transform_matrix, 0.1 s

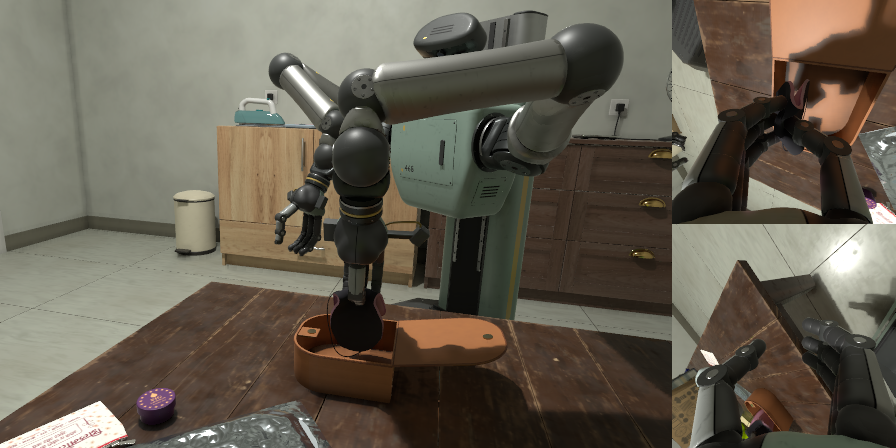R 462 -95 97, 50 9 -86, -85 -15 -51, 42, tips 0 -31 145, 23 29 147, 0 29 147, -23 29 147. L 520 293 120, -22 -26 -94, 63 70 -34, 4, tips 0 8 143, 23 -6 145, 0 -14 148, -23 -7 145. Camera 885 809 379, -51 -83 -23, -86 52 3
right matrix: 0.171 -0.848 0.501 0.462 -0.985 -0.145 0.090 -0.095 -0.004 -0.509 -0.861 0.097; gripper: 0.042; thumb: 0.000 -0.031 0.145; index: 0.023 0.029 0.147; middle: 0.000 0.029 0.147; ring: -0.023 0.029 0.147
left matrix: -0.741 0.635 -0.219 0.520 0.671 0.695 -0.256 0.293 -0.011 -0.337 -0.942 0.120; gripper: 0.004; thumb: 0.000 0.008 0.143; index: 0.023 -0.006 0.145; middle: 0.000 -0.014 0.148; ring: -0.023 -0.007 0.145

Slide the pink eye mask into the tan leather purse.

right matrix: 0.171 -0.848 0.501 0.462 -0.985 -0.144 0.092 -0.095 -0.005 -0.509 -0.861 0.096; middle: 0.000 0.029 0.146
left matrix: -0.741 0.624 -0.248 0.518 0.671 0.684 -0.286 0.292 -0.009 -0.379 -0.926 0.125; gripper: 0.000; thumb: 0.000 0.004 0.142; index: 0.023 -0.004 0.145; middle: 0.000 -0.006 0.145
